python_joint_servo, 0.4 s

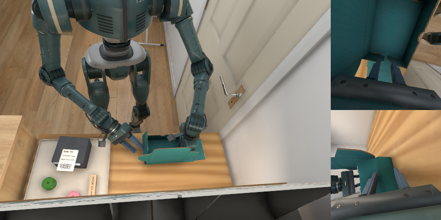R joints 0 16 -30 100 30 -32 53, 464 -36 56, 66 57 -48, -14 -54 -83, 44. L joints 43 21 -48 74 43 -94 -69, 516 166 61, 1 0 -100, -97 23 -1, 28. Torso joints 494. Base. Camera 763 -159 875, -46 32 -83, 36 92 16
right.servo_j([0.000, 0.282, -0.523, 1.737, 0.520, -0.551, 0.931])
right.gripper.move(0.044)
left.servo_j([0.751, 0.365, -0.836, 1.291, 0.745, -1.632, -1.201])
left.gripper.move(0.028)
torso.move(0.494)
base.move(0.000, 0.000, 0.000)

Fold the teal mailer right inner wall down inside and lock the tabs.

right.servo_j([0.052, 0.137, -0.526, 1.763, 0.234, -0.836, 0.985])
left.servo_j([0.744, 0.361, -0.843, 1.268, 0.742, -1.617, -1.210])
left.gripper.move(0.030)
